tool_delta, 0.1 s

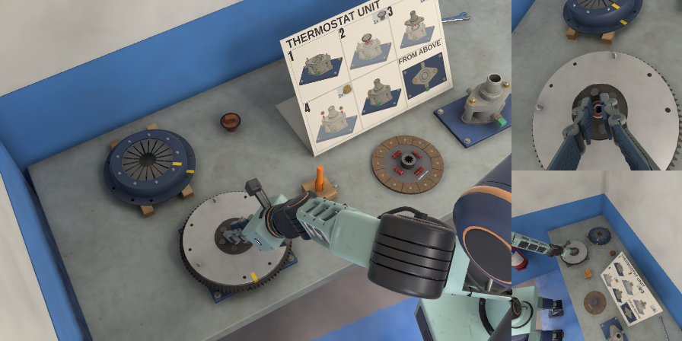R -116 1180 663, -53 78 34, 54 1 84, 14. Base. Camera 1254, -5 82 57, 100 6 0

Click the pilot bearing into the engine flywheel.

R494500507500500500500
